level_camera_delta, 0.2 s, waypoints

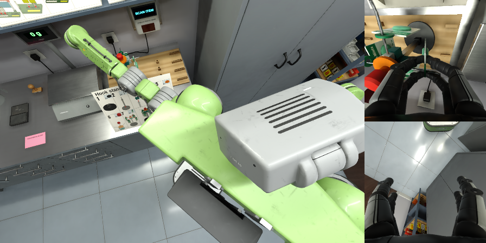R 667 890 320, 0 100 0, -78 0 62, 126, tips 18 -74 147, 18 74 147, -18 74 147, -18 -74 147. L -426 801 608, 14 97 19, -96 18 -23, 0, tips 19 6 146, 18 -7 146, -18 -6 146, -18 7 146. Base. Camera 1032, -2 95 31, 100 2 0

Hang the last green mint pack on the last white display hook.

L507501502501500496500t500474484i500538473m500536474r500465475 B500500500
